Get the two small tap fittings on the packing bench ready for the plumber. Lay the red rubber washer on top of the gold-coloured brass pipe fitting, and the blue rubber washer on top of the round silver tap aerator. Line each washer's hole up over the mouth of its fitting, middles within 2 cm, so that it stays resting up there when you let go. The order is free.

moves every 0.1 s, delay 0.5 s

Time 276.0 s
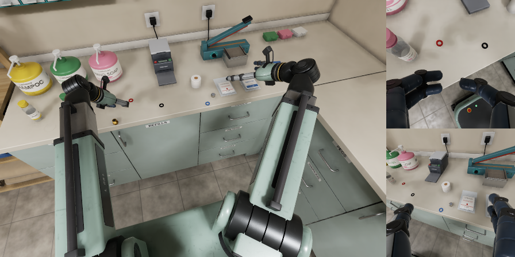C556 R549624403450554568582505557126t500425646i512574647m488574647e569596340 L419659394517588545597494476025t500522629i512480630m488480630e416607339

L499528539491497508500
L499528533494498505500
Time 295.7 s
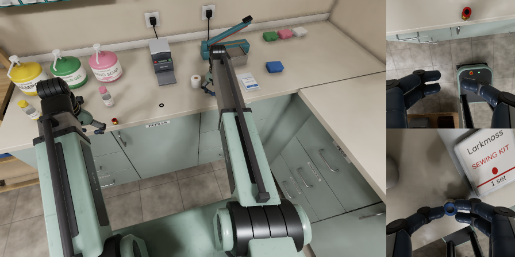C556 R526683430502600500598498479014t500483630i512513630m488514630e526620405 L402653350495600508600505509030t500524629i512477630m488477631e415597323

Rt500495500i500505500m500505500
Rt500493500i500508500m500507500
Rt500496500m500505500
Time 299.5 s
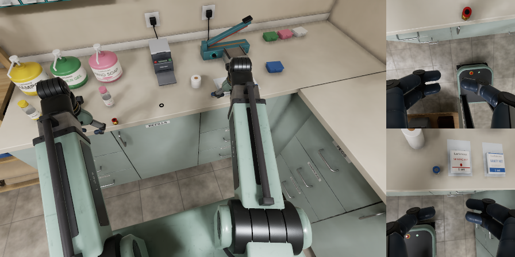C556 R539655404504591542595484526046t500468630i512531630m488531631e536603354 L402653350495600508600505509030t500524629i512477630m488477631e415597323

done
